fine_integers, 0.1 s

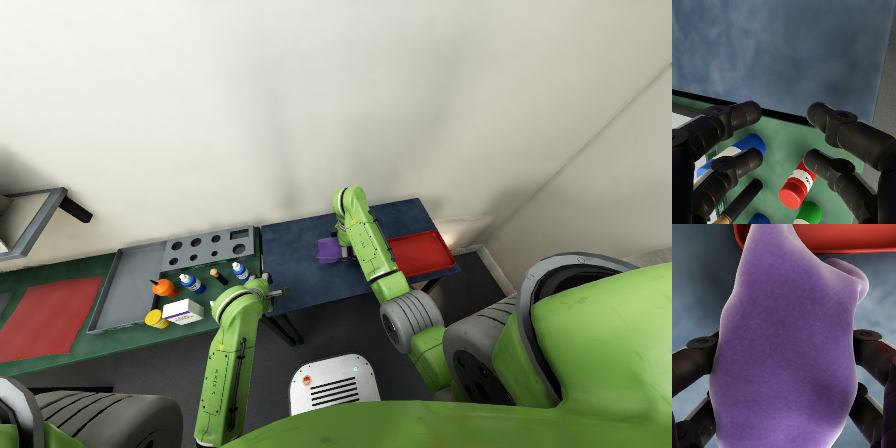R 478 -126 89, 1 1 -100, -100 -2 -1, 54, tips 18 -37 146, 18 33 147, -18 30 146, -18 -25 145. L 378 155 99, 47 0 -88, -88 0 -47, 29, tips 18 22 147, 18 -23 146, -18 -23 147, -18 22 147. Base. Head -11 54. Camera 103 -14 788, 57 -11 -81, -20 -98 0
47811,-12562,8887,-22366,21942,18,5397,1819,-3721,14619,1842,3276,14696,-1842,2975,14636,-1842,-2519,14532,37818,15527,9880,-19449,19439,-4832,2888,1844,2217,14678,1842,-2271,14616,-1842,-2271,14676,-1842,2232,14651,0,0,0,-1986,9506

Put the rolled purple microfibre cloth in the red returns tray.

47423,-17554,8840,-22423,21990,-40,3915,1820,-3251,14608,1842,2527,14594,-1842,2525,14586,-1842,-2471,14582,37812,15543,9872,-19453,19434,-4827,2899,1844,2234,14711,1842,-2276,14611,-1842,-2264,14681,-1842,2266,14653,-8,-1,0,-1979,9504
